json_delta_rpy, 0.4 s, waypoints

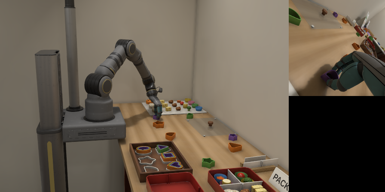R 400 228 25, 0 0 -100, 20 -98 0, 22, tips 13 20 105, 17 55 106, 3 55 105. Base. Camera 9 -1390 547, 18 95 -24, 98 -19 1

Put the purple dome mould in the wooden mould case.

{"arm": {"position": {"x": -1.8, "y": -9.2, "z": 49.2}, "rotation": {"roll": 0.0, "pitch": 0.0, "yaw": 1.5}, "grip": 0.09, "thumb": {"thumb_x": 1.2, "thumb_y": 7.0, "thumb_z": -1.2}, "index": {"index_x": 0.4, "index_y": -4.6, "index_z": -1.2}, "middle": {"middle_x": 0.0, "middle_y": -2.7, "middle_z": -1.0}}, "base": {"forward": -0.1, "left": 0.0, "turn_left": 0.0}}
